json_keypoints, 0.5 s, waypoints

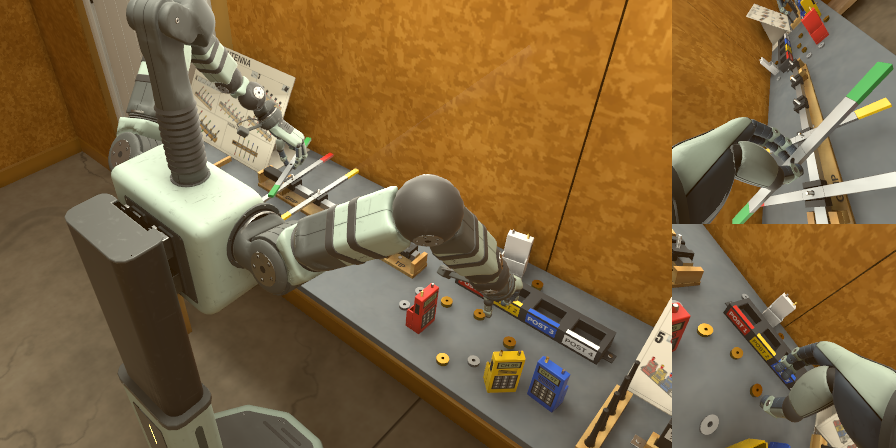R 407 -441 138, 1 0 -100, 100 2 1, 33, tips 13 17 104, 20 62 105, 5 62 105, -8 34 55. L 472 211 150, -1 1 -100, -47 88 1, 11, tips 13 -26 105, 20 -49 105, 5 -50 105, -8 -36 48. Base. Camera -377 -762 1031, 55 53 -65, 68 -73 -2
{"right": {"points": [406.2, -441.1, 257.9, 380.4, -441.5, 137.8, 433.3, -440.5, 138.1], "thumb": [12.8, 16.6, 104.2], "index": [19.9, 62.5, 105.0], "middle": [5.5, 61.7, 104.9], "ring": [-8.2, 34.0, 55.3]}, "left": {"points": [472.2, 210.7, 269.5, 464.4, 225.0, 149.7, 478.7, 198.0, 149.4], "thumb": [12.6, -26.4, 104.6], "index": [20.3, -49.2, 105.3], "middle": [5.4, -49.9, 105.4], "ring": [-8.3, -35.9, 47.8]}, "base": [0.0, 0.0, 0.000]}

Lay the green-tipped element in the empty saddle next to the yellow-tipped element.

{"right": {"points": [405.8, -441.7, 257.8, 380.1, -442.2, 137.7, 432.8, -441.1, 138.0], "thumb": [13.0, 16.9, 104.0], "index": [19.9, 62.6, 105.0], "middle": [5.5, 62.5, 105.1], "ring": [-8.2, 34.2, 55.7]}, "left": {"points": [491.9, 94.6, 244.5, 489.0, 104.7, 124.5, 492.3, 85.0, 124.4], "thumb": [13.1, -29.9, 103.6], "index": [19.9, -47.7, 104.9], "middle": [5.4, -49.0, 105.2], "ring": [-8.3, -34.4, 51.5]}, "base": [-0.2, 0.0, 0.000]}
